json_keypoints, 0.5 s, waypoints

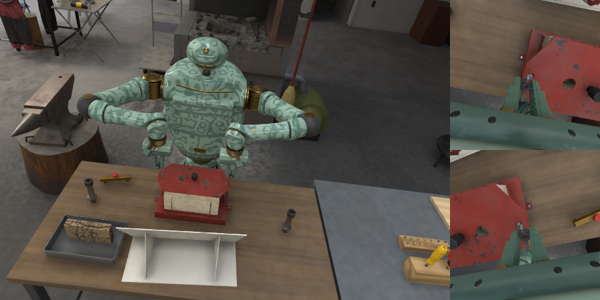R 404 -148 222, 1 0 -100, 0 -100 0, 17. L 409 156 221, 1 2 -100, 0 -100 -2, 17. Base. Camera 1342 89 1108, -78 2 -63, -6 99 10
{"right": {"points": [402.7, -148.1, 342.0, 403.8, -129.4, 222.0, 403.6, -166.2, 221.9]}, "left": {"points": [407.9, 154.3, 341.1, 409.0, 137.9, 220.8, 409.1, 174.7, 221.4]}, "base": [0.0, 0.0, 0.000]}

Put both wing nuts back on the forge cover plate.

{"right": {"points": [400.7, -139.6, 344.5, 400.7, -129.3, 224.5, 400.9, -149.3, 224.5]}, "left": {"points": [404.4, 146.3, 343.6, 405.1, 137.9, 223.5, 405.2, 157.9, 223.8]}, "base": [0.3, -0.6, 0.000]}
